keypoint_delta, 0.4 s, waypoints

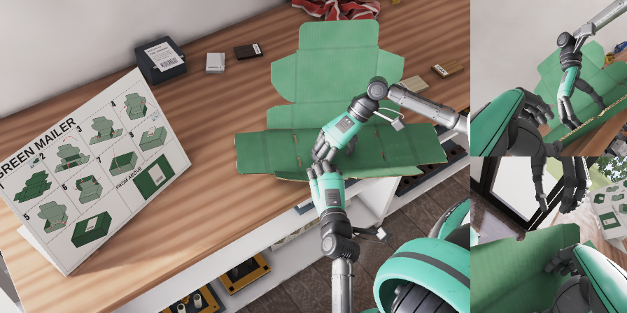R 262 1058 831, -1 100 0, -83 -1 -55, 67, tips 14 2 124, 20 80 125, 4 88 125, -13 90 121, -27 92 108. L 214 993 714, -5 68 73, 2 73 -69, 34, tips 15 -22 124, 21 -71 125, 4 -71 125, -13 -71 122, -28 -74 110. Base. Camera 1924, -1 78 62, 100 1 0

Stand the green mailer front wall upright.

R502503501506500503498501497t500504500i501509500m500500501r500500500l500499500 L482504507528499500527509493t500496500i500502500m500501500r500505500l500505500
